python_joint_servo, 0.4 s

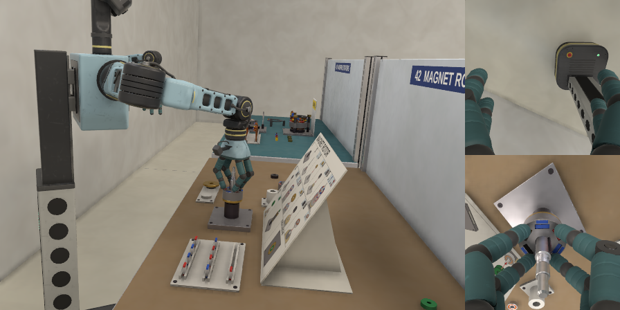R joints 67 99 -78 123 87 -79 -94, 343 -416 963, 0 0 -100, -48 88 0, 24, tips 19 -20 131, 19 20 131, -19 15 129, -19 -15 129. L joints 93 99 -79 136 -80 100 -52, 310 350 1076, 0 0 -100, 0 -100 0, 112, tips 19 66 131, 19 -66 131, -19 -66 131, -19 66 131. Torso joints 744. Base. Camera -156 -1408 1314, 43 87 -23, 90 -43 5
right.servo_j([1.164, 1.731, -1.361, 2.138, 1.520, -1.373, -1.648])
right.gripper.move(0.024)
right.move_thumb(0.019, -0.020, 0.131)
right.move_index(0.019, 0.020, 0.131)
right.move_middle(-0.019, 0.015, 0.129)
right.move_ring(-0.019, -0.015, 0.129)
left.servo_j([1.626, 1.723, -1.374, 2.370, -1.397, 1.751, -0.908])
left.gripper.move(0.112)
left.move_thumb(0.019, 0.066, 0.131)
left.move_index(0.019, -0.066, 0.131)
left.move_middle(-0.019, -0.066, 0.131)
left.move_ring(-0.019, 0.066, 0.131)
torso.move(0.744)
base.move(0.000, 0.000, 0.000)

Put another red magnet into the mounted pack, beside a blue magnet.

right.servo_j([1.298, 1.749, -1.355, 2.155, 1.581, -1.498, -1.657])
right.move_middle(-0.019, 0.019, 0.131)
right.move_ring(-0.019, -0.020, 0.131)
left.servo_j([1.626, 1.724, -1.374, 2.370, -1.396, 1.752, -0.909])
